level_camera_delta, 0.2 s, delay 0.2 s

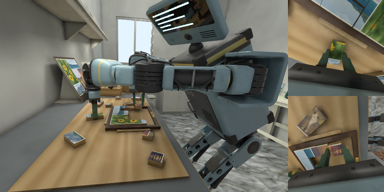R -23 239 740, 0 100 0, 99 0 13, 38. L -234 257 610, 0 100 -1, 40 0 -92, 39. Base. Camera 291, 1 25 97, 100 -4 0

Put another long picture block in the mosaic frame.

R495507503500500500492 L500500500500500500492 B500500500
